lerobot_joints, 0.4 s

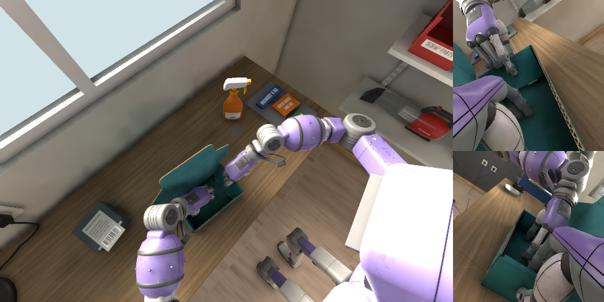R joints 100 35 -75 101 96 -49 -31, 489 40 845, 2 23 -97, 8 97 23, 9, tips 15 32 123, 15 70 126, 6 43 71, -10 41 63. L joints 85 52 -52 97 98 -75 -49, 496 173 817, -4 -1 -100, -11 99 -1, 61, tips 15 -10 124, 21 -83 125, 4 -88 125, -12 -85 121. Torso joints 328. Base. Camera 359 191 1577, 30 -27 -92, -64 -77 1
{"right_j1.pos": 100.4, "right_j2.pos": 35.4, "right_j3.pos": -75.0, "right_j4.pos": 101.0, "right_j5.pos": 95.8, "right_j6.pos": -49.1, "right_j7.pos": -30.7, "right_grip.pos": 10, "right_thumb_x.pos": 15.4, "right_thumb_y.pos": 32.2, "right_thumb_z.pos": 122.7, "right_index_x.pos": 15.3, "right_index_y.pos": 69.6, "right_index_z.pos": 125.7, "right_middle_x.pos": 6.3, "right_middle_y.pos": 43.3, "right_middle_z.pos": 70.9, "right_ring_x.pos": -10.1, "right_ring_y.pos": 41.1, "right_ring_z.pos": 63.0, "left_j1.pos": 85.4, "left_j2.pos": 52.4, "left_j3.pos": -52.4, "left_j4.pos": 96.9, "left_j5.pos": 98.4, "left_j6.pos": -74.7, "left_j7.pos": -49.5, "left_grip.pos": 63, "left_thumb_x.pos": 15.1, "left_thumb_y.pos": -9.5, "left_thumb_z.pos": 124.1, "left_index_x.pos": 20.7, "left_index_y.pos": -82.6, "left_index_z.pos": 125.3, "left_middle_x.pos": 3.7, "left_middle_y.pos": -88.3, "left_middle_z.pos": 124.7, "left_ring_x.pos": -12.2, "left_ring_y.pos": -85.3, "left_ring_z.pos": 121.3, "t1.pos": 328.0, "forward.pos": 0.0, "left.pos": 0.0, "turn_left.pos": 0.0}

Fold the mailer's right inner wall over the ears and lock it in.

{"right_j1.pos": 102.5, "right_j2.pos": 35.2, "right_j3.pos": -76.9, "right_j4.pos": 101.0, "right_j5.pos": 94.9, "right_j6.pos": -49.5, "right_j7.pos": -28.8, "right_grip.pos": 0, "right_thumb_x.pos": 15.4, "right_thumb_y.pos": 37.1, "right_thumb_z.pos": 121.5, "right_index_x.pos": 16.4, "right_index_y.pos": 56.5, "right_index_z.pos": 122.7, "right_middle_x.pos": 6.2, "right_middle_y.pos": 43.3, "right_middle_z.pos": 70.4, "right_ring_x.pos": -10.1, "right_ring_y.pos": 41.1, "right_ring_z.pos": 62.5, "left_j1.pos": 84.7, "left_j2.pos": 52.2, "left_j3.pos": -52.9, "left_j4.pos": 96.2, "left_j5.pos": 98.1, "left_j6.pos": -74.5, "left_j7.pos": -50.1, "left_grip.pos": 59, "left_thumb_x.pos": 15.1, "left_thumb_y.pos": -12.3, "left_thumb_z.pos": 124.3, "left_index_x.pos": 20.7, "left_index_y.pos": -82.6, "left_index_z.pos": 125.3, "left_middle_x.pos": 3.7, "left_middle_y.pos": -85.1, "left_middle_z.pos": 125.6, "left_ring_x.pos": -12.2, "left_ring_y.pos": -85.1, "left_ring_z.pos": 121.3, "t1.pos": 327.4, "forward.pos": 0.0, "left.pos": 0.0, "turn_left.pos": 0.0}
